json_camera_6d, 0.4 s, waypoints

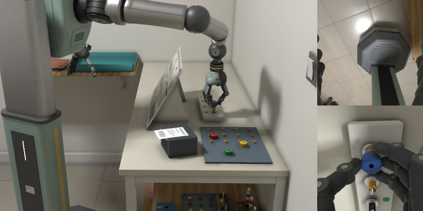R 252 -18 1767, 1 93 37, -100 2 -5, 24, tips 0 -20 145, 23 14 145, 0 22 147, -23 14 145. L -402 -174 2090, 1 93 37, 90 16 -41, 126, tips 0 76 145, 23 -74 147, 0 -74 147, -23 -74 147. Base. Camera 721, -1 -93 -37
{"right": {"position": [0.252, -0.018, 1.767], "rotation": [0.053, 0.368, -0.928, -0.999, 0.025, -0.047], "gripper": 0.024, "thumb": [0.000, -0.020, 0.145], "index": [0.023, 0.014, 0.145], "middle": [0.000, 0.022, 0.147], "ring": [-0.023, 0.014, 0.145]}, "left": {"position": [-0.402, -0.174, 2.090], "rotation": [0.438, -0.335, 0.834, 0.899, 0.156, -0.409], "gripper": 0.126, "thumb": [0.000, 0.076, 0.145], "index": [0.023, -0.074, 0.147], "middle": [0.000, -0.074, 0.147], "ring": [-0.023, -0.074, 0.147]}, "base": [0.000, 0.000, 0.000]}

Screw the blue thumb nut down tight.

{"right": {"position": [0.252, -0.018, 1.767], "rotation": [-0.782, 0.238, -0.577, -0.623, -0.281, 0.729], "gripper": 0.011, "thumb": [0.000, -0.013, 0.142], "index": [0.023, 0.015, 0.145], "middle": [0.000, 0.013, 0.145], "ring": [-0.023, 0.014, 0.145]}, "left": {"position": [-0.402, -0.174, 2.090], "rotation": [0.438, -0.336, 0.834, 0.899, 0.155, -0.410], "gripper": 0.126, "thumb": [0.000, 0.076, 0.145], "index": [0.023, -0.074, 0.147], "middle": [0.000, -0.074, 0.147], "ring": [-0.023, -0.074, 0.147]}, "base": [0.000, 0.000, 0.000]}
